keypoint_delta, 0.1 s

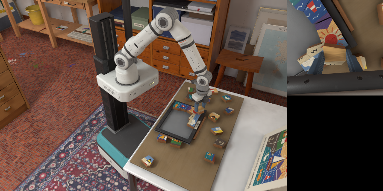R 297 993 1034, 0 100 0, 86 -1 52, 47. Base. Camera 1078, -3 65 76, 100 4 0

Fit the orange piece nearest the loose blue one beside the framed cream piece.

R455504477519499494481500504 B500500500
